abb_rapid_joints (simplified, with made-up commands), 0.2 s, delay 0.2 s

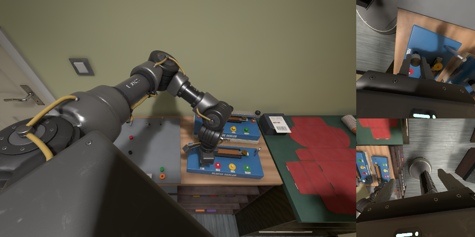R joints 153 42 -119 129 -75 45 -152, 370 -290 1365, 0 0 -100, -61 -79 0, 110. L joints 80 23 -112 107 -68 -16 122, 433 168 938, 0 0 -100, 77 64 0, 24. Torso joints 902. Head 40 49. Camera 111 49 1595, 51 42 -75, 64 -77 0
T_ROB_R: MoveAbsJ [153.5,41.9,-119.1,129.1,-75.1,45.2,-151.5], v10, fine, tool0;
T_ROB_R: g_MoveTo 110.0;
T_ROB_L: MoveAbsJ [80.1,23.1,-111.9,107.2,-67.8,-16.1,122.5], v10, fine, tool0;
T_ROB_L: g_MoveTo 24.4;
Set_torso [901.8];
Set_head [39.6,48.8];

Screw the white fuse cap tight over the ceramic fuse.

T_ROB_R: MoveAbsJ [153.4,41.9,-119.1,129.0,-75.1,45.1,-151.6], v10, fine, tool0;
T_ROB_L: MoveAbsJ [79.4,23.1,-112.1,106.2,-67.2,-16.5,121.6], v20, fine, tool0;
T_ROB_L: g_MoveTo 18.4;
